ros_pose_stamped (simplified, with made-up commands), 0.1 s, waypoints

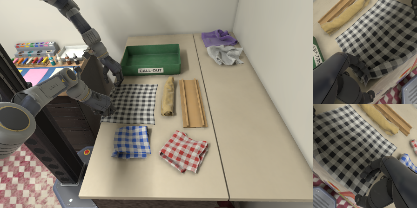R 301 -57 38, -22 9 -97, 96 18 -20, 37, tips 15 21 124, 24 73 126, 6 73 125, -10 40 66, -21 39 59. L 299 160 35, -23 -8 -97, -96 21 21, 36, tips 15 -21 124, 24 -72 125, 6 -72 126, -10 -40 66, -21 -39 60. Base. Camera 602 -631 641, -8 71 -70, 100 4 -7
right_pose: {position: {x: 0.3006, y: -0.0565, z: 0.0380}, orientation: {x: -0.638, y: -0.761, z: 0.035, w: 0.113}}
right_gripper: {position: 0.0367}
right_thumb: {thumb_x: 0.0152, thumb_y: 0.0209, thumb_z: 0.1245}
right_index: {index_x: 0.0237, index_y: 0.0725, index_z: 0.1256}
right_middle: {middle_x: 0.0065, middle_y: 0.0727, middle_z: 0.1250}
right_ring: {ring_x: -0.0098, ring_y: 0.0404, ring_z: 0.0658}
right_little: {little_x: -0.0215, little_y: 0.0394, little_z: 0.0595}
left_pose: {position: {x: 0.2995, y: 0.1600, z: 0.0347}, orientation: {x: 0.626, y: -0.770, z: -0.041, w: 0.114}}
left_gripper: {position: 0.0363}
left_thumb: {thumb_x: 0.0149, thumb_y: -0.0208, thumb_z: 0.1241}
left_index: {index_x: 0.0236, index_y: -0.0721, index_z: 0.1251}
left_middle: {middle_x: 0.0061, middle_y: -0.0722, middle_z: 0.1255}
left_ring: {ring_x: -0.0098, ring_y: -0.0403, ring_z: 0.0661}
left_little: {little_x: -0.0213, little_y: -0.0391, little_z: 0.0596}
base: {forward: 0.0000, left: 0.0000, turn_left: 0.000}

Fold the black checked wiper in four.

right_pose: {position: {x: 0.3008, y: -0.0568, z: 0.0451}, orientation: {x: -0.639, y: -0.760, z: 0.035, w: 0.112}}
right_gripper: {position: 0.0374}
right_thumb: {thumb_x: 0.0151, thumb_y: 0.0210, thumb_z: 0.1245}
right_index: {index_x: 0.0237, index_y: 0.0726, index_z: 0.1256}
right_middle: {middle_x: 0.0065, middle_y: 0.0731, middle_z: 0.1250}
right_ring: {ring_x: -0.0099, ring_y: 0.0396, ring_z: 0.0657}
right_little: {little_x: -0.0210, little_y: 0.0396, little_z: 0.0587}
left_pose: {position: {x: 0.2919, y: 0.1616, z: 0.0348}, orientation: {x: 0.622, y: -0.773, z: -0.047, w: 0.115}}
left_gripper: {position: 0.0373}
left_thumb: {thumb_x: 0.0147, thumb_y: -0.0194, thumb_z: 0.1237}
left_index: {index_x: 0.0240, index_y: -0.0726, index_z: 0.1260}
left_middle: {middle_x: 0.0061, middle_y: -0.0720, middle_z: 0.1256}
left_ring: {ring_x: -0.0098, ring_y: -0.0404, ring_z: 0.0655}
left_little: {little_x: -0.0209, little_y: -0.0392, little_z: 0.0589}
base: {forward: 0.0000, left: 0.0003, turn_left: 0.000}
